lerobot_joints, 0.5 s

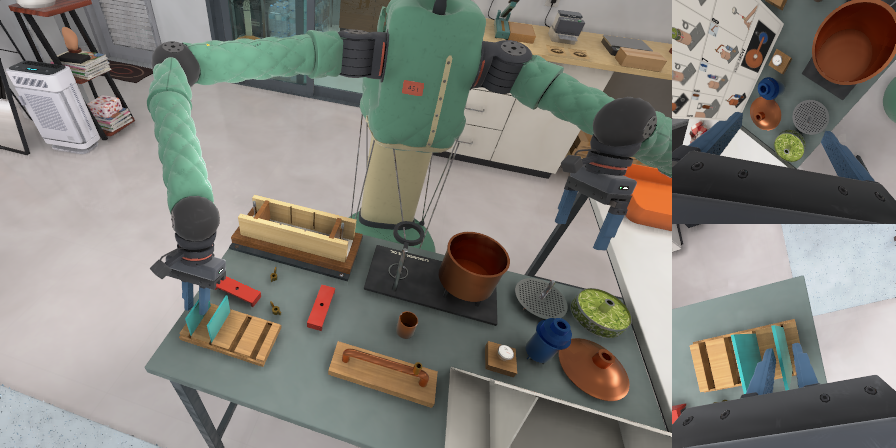R joints 98 61 -109 90 -100 62 44, 888 -522 833, 33 -7 -94, -21 -98 0, 25. L joints 77 51 -59 116 -106 102 -27, 756 247 1043, 34 -2 -94, -94 -11 -34, 110. Torso joints 563. Base. Camera 1319 -223 1525, -73 -2 -69, -8 99 6
{"right_j1.pos": 98.1, "right_j2.pos": 61.3, "right_j3.pos": -109.5, "right_j4.pos": 89.9, "right_j5.pos": -100.4, "right_j6.pos": 62.3, "right_j7.pos": 44.4, "right_grip.pos": 23, "left_j1.pos": 77.2, "left_j2.pos": 51.1, "left_j3.pos": -58.6, "left_j4.pos": 115.5, "left_j5.pos": -106.0, "left_j6.pos": 101.5, "left_j7.pos": -26.8, "left_grip.pos": 100, "t1.pos": 563.5, "forward.pos": 0.0, "left.pos": 0.0, "turn_left.pos": 0.0}

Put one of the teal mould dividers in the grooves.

{"right_j1.pos": 98.4, "right_j2.pos": 61.4, "right_j3.pos": -109.2, "right_j4.pos": 90.1, "right_j5.pos": -100.1, "right_j6.pos": 62.9, "right_j7.pos": 44.3, "right_grip.pos": 0, "left_j1.pos": 77.2, "left_j2.pos": 51.1, "left_j3.pos": -58.6, "left_j4.pos": 115.5, "left_j5.pos": -106.0, "left_j6.pos": 101.5, "left_j7.pos": -26.8, "left_grip.pos": 100, "t1.pos": 563.6, "forward.pos": 0.0, "left.pos": -0.1, "turn_left.pos": 0.0}
